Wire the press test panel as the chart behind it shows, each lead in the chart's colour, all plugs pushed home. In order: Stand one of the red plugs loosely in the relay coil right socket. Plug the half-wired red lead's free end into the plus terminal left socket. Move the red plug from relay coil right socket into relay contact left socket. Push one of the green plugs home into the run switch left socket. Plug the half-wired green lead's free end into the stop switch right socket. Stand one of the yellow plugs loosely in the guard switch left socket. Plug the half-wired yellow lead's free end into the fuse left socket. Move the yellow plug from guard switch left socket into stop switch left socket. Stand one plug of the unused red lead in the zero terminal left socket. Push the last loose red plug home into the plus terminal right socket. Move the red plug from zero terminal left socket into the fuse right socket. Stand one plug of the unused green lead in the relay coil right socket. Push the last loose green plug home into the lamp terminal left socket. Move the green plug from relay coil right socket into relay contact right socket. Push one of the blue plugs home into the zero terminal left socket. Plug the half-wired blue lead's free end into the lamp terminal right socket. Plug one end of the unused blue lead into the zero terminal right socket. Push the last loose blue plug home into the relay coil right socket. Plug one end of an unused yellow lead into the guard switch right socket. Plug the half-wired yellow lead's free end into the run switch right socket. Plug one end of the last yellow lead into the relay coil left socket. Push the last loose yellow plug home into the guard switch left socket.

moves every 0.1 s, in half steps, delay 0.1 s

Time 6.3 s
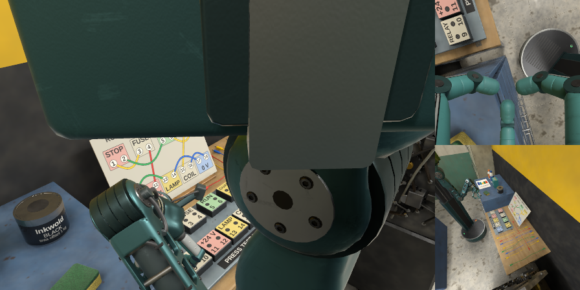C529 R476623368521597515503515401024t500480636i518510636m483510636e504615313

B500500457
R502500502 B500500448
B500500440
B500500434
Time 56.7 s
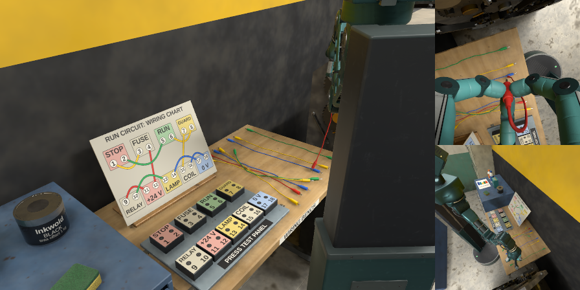C529 R608603556514599500502500400006t500488636i510506638m491505637e592597499

hold
hold
R485484490510496500500
R467466480522492502500
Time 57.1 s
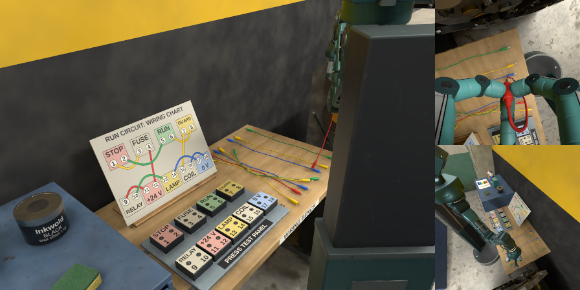C529 R608602556514599501503501400006t500488636i510506638m491505637e591598498

R454458475529480503500
R446456474530470501500t500519483i473484471m526485471
R433462484525464498500t500521481i471483467m528484467
R422472498518460497500t500523479i469482463m530483464
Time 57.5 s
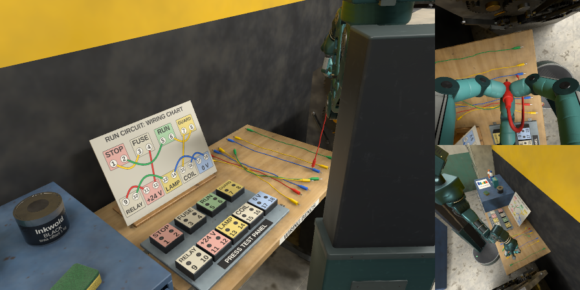C529 R597593551511596524519522404006t500488636i510506638m491505637e589602495

R417484509509458495500
R415492515502458494500
R414496520499460494500
R417498522497460495500
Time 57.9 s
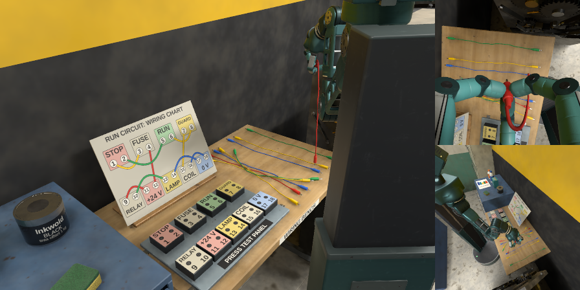C529 R579590554506594533549526417006t500488636i510506638m491505637e581601497

R418500523494458495500
R418502523494458495500
R418502524494460498500
R420502522496462499500
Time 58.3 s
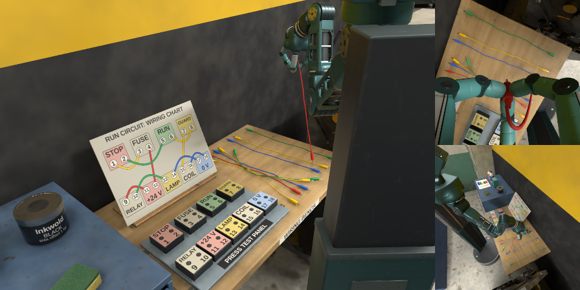C529 R562590558501595530571521433006t500488636i510506638m491505637e576598500

R434500518496466499500
R452500515497474500500
R475500508499486502500
hold
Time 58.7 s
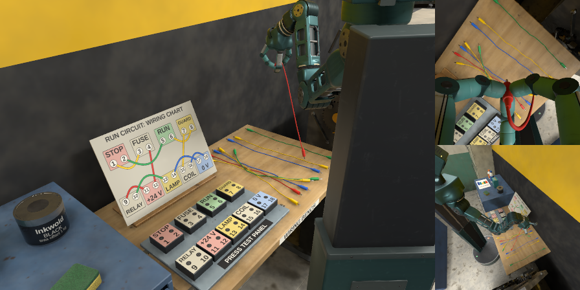C529 R547590562494596526586518453006t500488636i510506638m491505637e570593503

R501498498
hold
hold
hold
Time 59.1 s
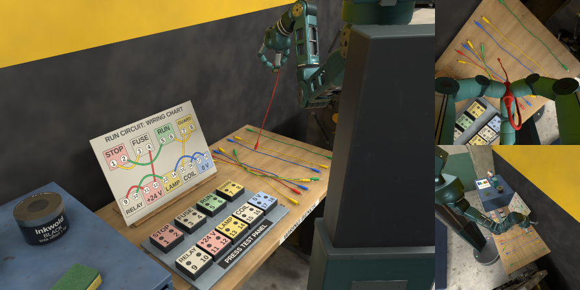C529 R546590562494596526587518454006t500488636i510506638m491505637e570593503

hold
hold
hold
hold
